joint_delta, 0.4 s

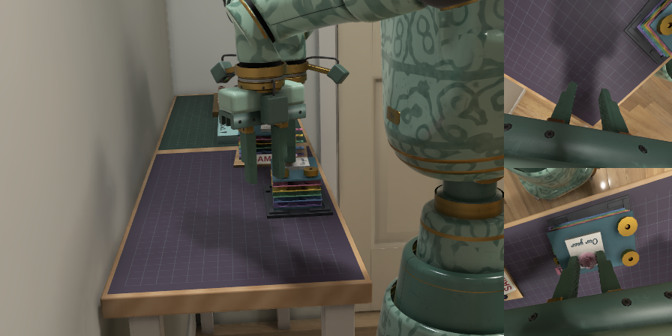R joints 85 3 -97 101 107 -102 142, 358 60 83, 1 0 -100, 18 98 1, 25. L joints 97 53 -104 115 110 -92 -162, 431 241 112, 0 0 -100, -95 -30 0, 33. Torso joints 319. Base. Camera 589 1147 406, -15 -94 -30, -98 17 -5

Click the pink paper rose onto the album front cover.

R498500500497498501497513 L499500500500500500500500 B500500500
